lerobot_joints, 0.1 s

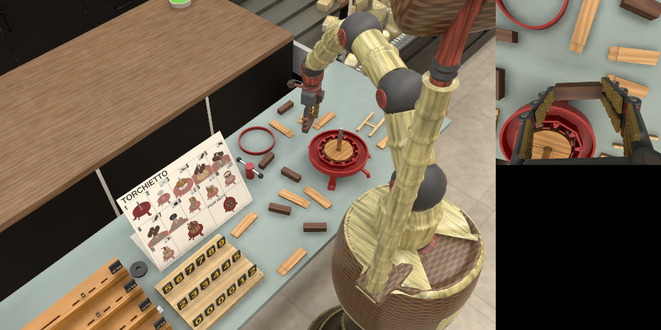R joints 23 39 34 69 1 35 130, 641 -258 108, 3 0 -100, 43 -90 1, 79. Torso joints 418. Base. Camera -259 725 1415, 52 -39 -76, -65 -76 -5
{"j1.pos": 23.3, "j2.pos": 39.4, "j3.pos": 34.5, "j4.pos": 69.2, "j5.pos": 1.1, "j6.pos": 35.3, "j7.pos": 130.1, "grip.pos": 60, "t1.pos": 418.4, "forward.pos": 0.0, "left.pos": 0.0, "turn_left.pos": 0.0}

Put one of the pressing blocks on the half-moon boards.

{"j1.pos": 26.7, "j2.pos": 33.7, "j3.pos": 35.7, "j4.pos": 74.2, "j5.pos": 0.3, "j6.pos": 35.8, "j7.pos": 106.9, "grip.pos": 53, "t1.pos": 418.3, "forward.pos": 0.0, "left.pos": -0.1, "turn_left.pos": 0.0}
